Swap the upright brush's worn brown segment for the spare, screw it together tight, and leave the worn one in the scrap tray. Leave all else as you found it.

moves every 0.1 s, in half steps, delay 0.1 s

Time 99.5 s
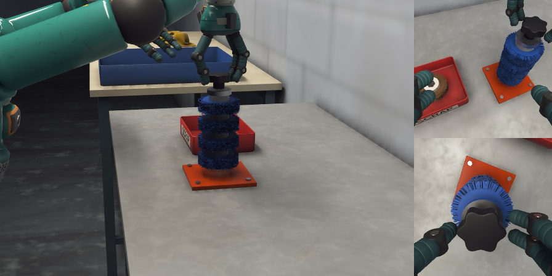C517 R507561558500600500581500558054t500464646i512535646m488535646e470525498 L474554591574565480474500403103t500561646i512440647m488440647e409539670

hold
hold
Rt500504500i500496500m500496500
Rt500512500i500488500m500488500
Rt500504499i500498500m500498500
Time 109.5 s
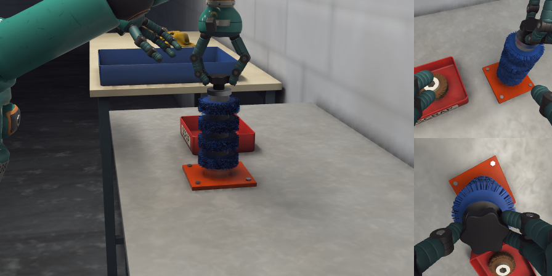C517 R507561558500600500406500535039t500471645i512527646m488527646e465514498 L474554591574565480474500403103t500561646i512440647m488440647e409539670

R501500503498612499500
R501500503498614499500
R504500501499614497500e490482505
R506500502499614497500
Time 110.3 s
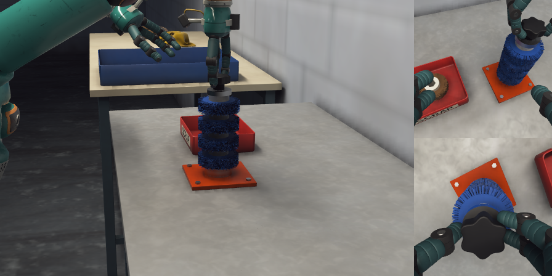C517 R505561559500600500526500597036t500472645i512522646m488527646e462509499 L474554591574564480474500403103t500561646i512440647m488440647e408539670

hold
R506502500500500500500
hold
Rt500513496i500494498m500488497
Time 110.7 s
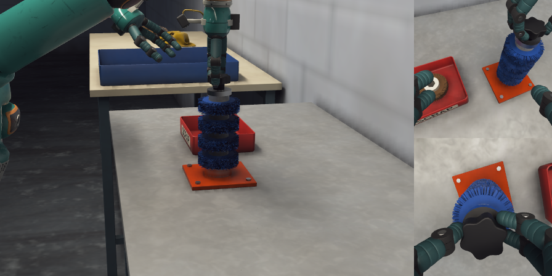C517 R505561559499600500507500600035t500473645i512522645m488527646e463510499 L474554591574564480474500403103t500561646i512440647m488440647e409539670

R506500500501496498500t500502500i500499500m500498500
Rt500499500i500501500m500501500
Rt500498500i500503500m500503500
R506500500t500497500i500504500m500504500
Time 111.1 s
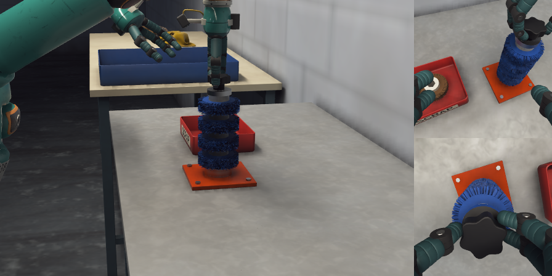C517 R505561559500600500507500600039t500470645i512523646m488529646e463510498 L474554591574564480474500403103t500561646i512440647m488440647e409539670

R504498499t500495500i500509500m500506500
R504492499t500484500i500520500m500514500
R504480499t500478500i500530499m500520500
R505466497501498498500t500483500i500520500m500516500
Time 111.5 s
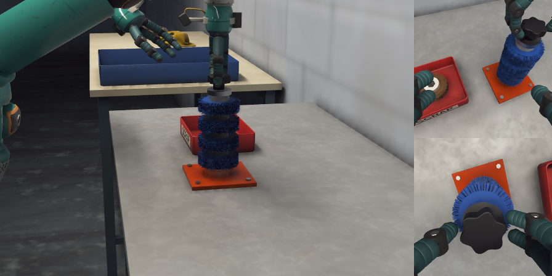C517 R506560559500600500506500600059t500461646i512536646m488537647e463510499 L474554591574565480474500403103t500561646i512440647m488440647e409539670

R506456494501498496500t500492500i500510500
R504458487504498493500t500498500
R499474477507496485500i500499501
R492486466511494478500
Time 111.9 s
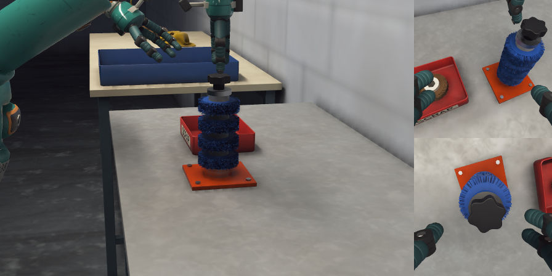C517 R507552557504600502505497600085t500448646i512551646m488550647e461507498 L474554591574564480474500403103t500561646i512440647m488440647e409539670

R487494456513492473500
R484496451514492471500
R483500448512492468500
R482500450510492468500
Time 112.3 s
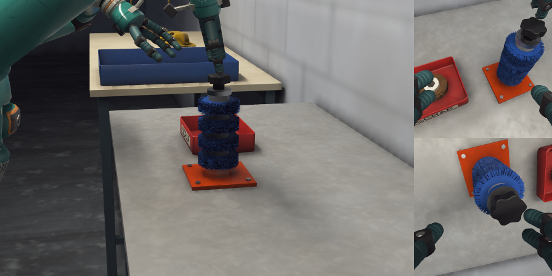C517 R505550547524596512498488599085t500448646i512551647m488550647e457504478 L474554591574564480474500403103t500561646i512440647m488440647e408539670

R482498452509492467500e475520408
R484500453507492466500e480532418
R486500451505492466500e479536422
R486500453504494468500e477538427
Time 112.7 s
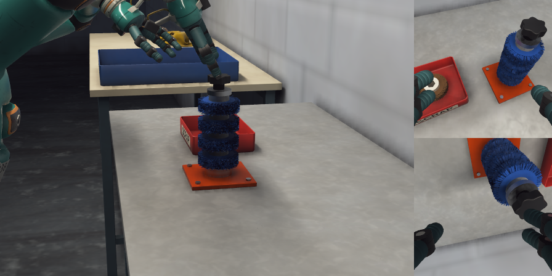C517 R502550539544588519490484598085t500448646i512551647m488550647e452507458 L474554591574564480474500403103t500561646i512440647m488440647e408539670

R484500457502494467500e474534437
R487500462501496471500
R490498472500498479500
R495500484500498487500
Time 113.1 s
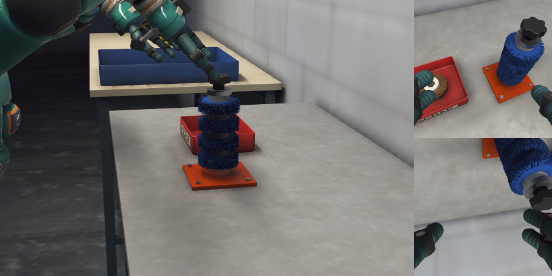C517 R499549528565573522482486597085t500448646i512550647m488550647e446514445 L474554591574565480474500403103t500561646i512440647m488440647e409539670

R498500493
hold
R500500500
hold
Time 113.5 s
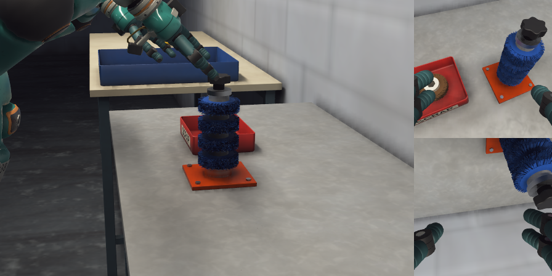C517 R499549527567571523481487597085t500448646i512550647m488550647e444516442 L474554591574565480474500403103t500561646i512440647m488440647e409539670

hold
hold
hold
hold
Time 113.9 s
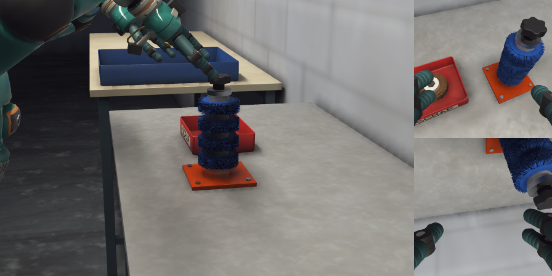C517 R499549527567571522481487597085t500448646i512550647m488550647e444516442 L474554591574565480474500403103t500561646i512440647m488440647e409539670

hold
hold
hold
hold
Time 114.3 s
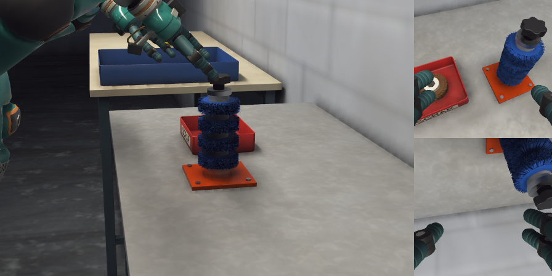C517 R499549527567571522481487597085t500448646i512550647m488550647e444516442 L474554591574565480474500403103t500561646i512440647m488440647e409539670

done
